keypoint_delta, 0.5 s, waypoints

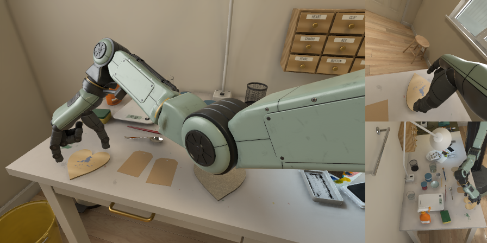R -271 350 437, 0 100 0, -88 0 -47, 66, tips 19 -2 149, 20 115 150, 8 52 89, -13 48 80. Camera 403, 0 51 86, 100 0 0

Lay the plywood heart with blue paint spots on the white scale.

R504534510495499497503499502t500500500i500500500m500500500r500500500
